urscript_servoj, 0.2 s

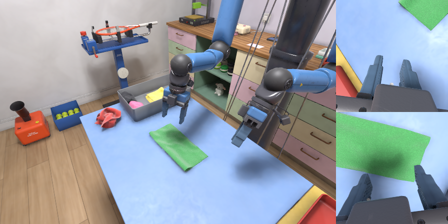R joints -18 10 95 -3 -95 -9, 514 -87 118, 18 0 -98, 44 -89 8, 70. L joints -11 -19 124 -6 -71 -49, 435 171 150, 57 0 -82, -71 -50 -49, 30. Torso joints 777. Base. Camera 850 402 607, -42 -66 -62, -83 56 -3
servoj([-0.3128, 0.1708, 1.6656, -0.0506, -1.6665, -0.1629]) # right
rq_move(65) # right
servoj([-0.1905, -0.3354, 2.1685, -0.1118, -1.2346, -0.8511]) # left
rq_move(174) # left
set_torso([0.777])
set_base([0.000, 0.000, 0.0000])

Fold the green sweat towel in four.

servoj([-0.3356, 0.2337, 1.5538, -0.0386, -1.6637, -0.0220]) # right
servoj([-0.1897, -0.3352, 2.1682, -0.1109, -1.2344, -0.8519]) # left
set_base([0.000, 0.000, 0.0001])
